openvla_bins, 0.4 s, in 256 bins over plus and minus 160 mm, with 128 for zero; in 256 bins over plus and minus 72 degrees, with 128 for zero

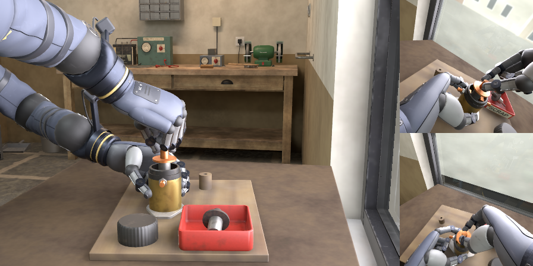R -58 21 759, 3 75 66, 100 0 -5, 2, tips 15 35 124, 16 58 125, 7 45 62, -10 43 56, -22 42 51. L -56 92 782, 42 59 -69, -88 10 -46, 44, tips 16 -13 124, 24 -72 126, 7 -73 126, -10 -43 56, -22 -42 51. Base. Camera 294, -1 -98 -20

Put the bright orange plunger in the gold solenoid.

127 130 129 128 128 128 1 128 128 128 128 128 128 128 128 128 128 128 128 128 128 128 128 128 128 128 128 128 78 128 128 128 128 128 128 128 128 128 128 128 128 128 128 128 128 128 128
